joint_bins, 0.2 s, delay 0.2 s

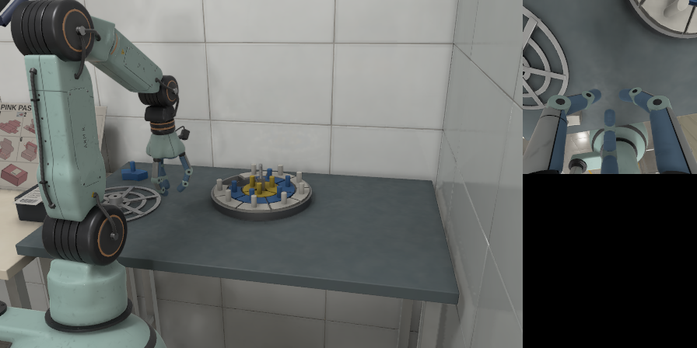R joints 7 -14 128 0 55 126, 287 -37 107, 1 -2 -100, -67 -74 1, 31, tips 0 -23 147, 20 12 147, -20 12 146. Torso joints 153. Base. Camera -777 -526 600, 90 21 -37, 22 -98 -2

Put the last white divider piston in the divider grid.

93 117 140 121 128 153 56 128 128 128 128 128 128 128 128 128 128 128 128 128
